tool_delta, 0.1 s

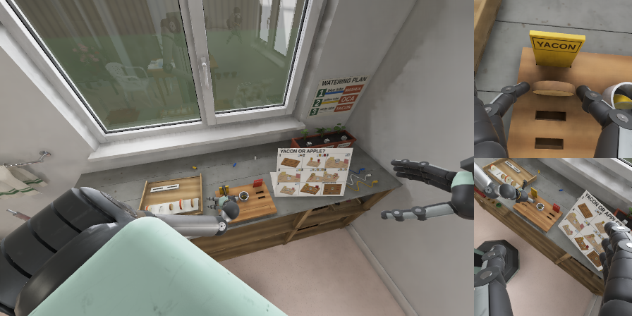R 398 341 216, -51 66 55, 59 -19 78, 126, tips 0 -75 145, 23 74 147, 0 74 147, -23 74 147. L -65 819 463, -16 73 66, 97 0 24, 62, tips 0 41 145, 23 -98 133, 0 -39 147, -23 -99 132. Base. Head 31 46. Camera 1636, 0 72 69, 100 0 0

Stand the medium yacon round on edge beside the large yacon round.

R500500500500500500500 L503500496500500500501t500501500i500496497m500499500r500497498 B500500500
